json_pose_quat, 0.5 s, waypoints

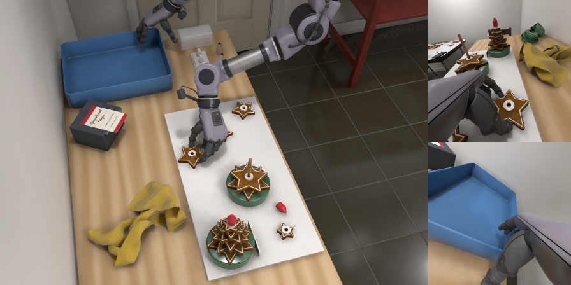R 621 41 52, 0 0 -100, 100 0 0, 96, tips 15 -12 123, 26 105 124, 5 106 125, -16 106 122, -40 102 103. L 497 520 22, 40 18 -90, 50 -87 5, 32, tips 15 -11 125, 23 -73 126, 5 -43 74, -11 -40 66, -27 -37 59. Base. Camera 486 1317 1062, -3 -62 -78, -100 5 -1
{"right": {"position": [0.621, 0.041, 0.052], "rotation": [0.000, -0.707, -0.707, 0.000], "gripper": 0.096, "thumb": [0.015, -0.012, 0.123], "index": [0.026, 0.105, 0.124], "middle": [0.005, 0.106, 0.125], "ring": [-0.016, 0.106, 0.122], "little": [-0.040, 0.102, 0.103]}, "left": {"position": [0.497, 0.520, 0.022], "rotation": [0.034, -0.940, -0.257, -0.222], "gripper": 0.032, "thumb": [0.015, -0.011, 0.125], "index": [0.023, -0.073, 0.126], "middle": [0.005, -0.043, 0.074], "ring": [-0.011, -0.040, 0.066], "little": [-0.027, -0.037, 0.059]}, "base": [0.000, 0.000, 0.000]}

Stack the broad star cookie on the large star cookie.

{"left": {"position": [0.467, 0.545, 0.088], "rotation": [0.029, -0.945, -0.236, -0.224], "gripper": 0.014, "thumb": [0.016, -0.031, 0.122], "index": [0.021, -0.056, 0.121], "middle": [0.005, -0.043, 0.069], "ring": [-0.011, -0.040, 0.061], "little": [-0.027, -0.037, 0.056]}}
